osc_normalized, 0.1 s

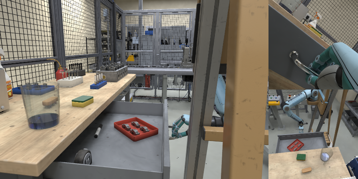R 364 253 47, 1 71 -71, 1 71 71, 0, tips 14 38 124, 21 50 125, 5 46 122, -12 49 121, -28 57 110. Camera -429 310 420, 96 15 -21, 16 -99 0

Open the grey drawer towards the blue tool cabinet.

[0.000, 0.000, 0.000, 0.000, 0.000, 0.000, 1.00, 0.000, 0.000, 0.000, -0.001, 0.006, 0.002, 0.000, 0.000, 0.000, -0.001, 0.006, 0.003, 0.000, 0.000, 0.000]
